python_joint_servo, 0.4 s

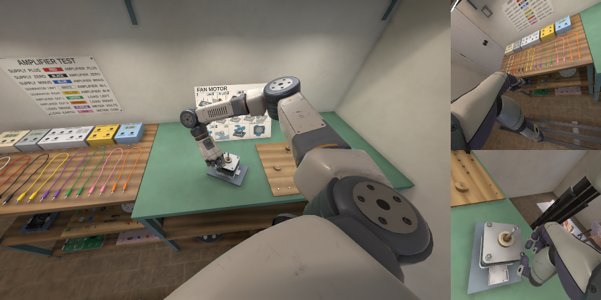R joints 90 39 -111 83 116 -101 -136, 467 -263 91, -3 -10 -99, -100 2 3, 6, tips 17 32 106, 18 63 108, 6 43 73, -10 41 64, -22 39 58. L joints 92 96 -54 127 94 -89 31, 381 400 386, 0 0 -100, -100 0 0, 96, tips 15 12 123, 21 -106 124, 4 -106 125, -13 -107 122, -28 -104 102. Torso joints 701. Base. Camera 115 -47 612, 55 -40 -73, -59 -81 0
right.servo_j([1.574, 0.674, -1.943, 1.446, 2.023, -1.758, -2.366])
right.gripper.move(0.006)
right.move_thumb(0.017, 0.032, 0.106)
right.move_index(0.018, 0.063, 0.108)
right.move_middle(0.006, 0.043, 0.073)
right.move_ring(-0.010, 0.041, 0.064)
right.move_little(-0.022, 0.039, 0.058)
left.servo_j([1.610, 1.681, -0.935, 2.208, 1.640, -1.559, 0.548])
left.gripper.move(0.096)
left.move_thumb(0.015, 0.012, 0.123)
left.move_index(0.021, -0.106, 0.124)
left.move_middle(0.004, -0.106, 0.125)
left.move_ring(-0.013, -0.107, 0.122)
left.move_little(-0.028, -0.104, 0.102)
torso.move(0.701)
base.move(0.000, 0.000, 0.000)

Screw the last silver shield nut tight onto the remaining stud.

right.servo_j([1.599, 0.686, -1.924, 1.465, 2.037, -1.791, -2.349])
right.move_thumb(0.017, 0.031, 0.107)
right.move_index(0.018, 0.062, 0.108)
right.move_middle(0.006, 0.044, 0.074)
right.move_ring(-0.010, 0.041, 0.066)
right.move_little(-0.021, 0.039, 0.059)
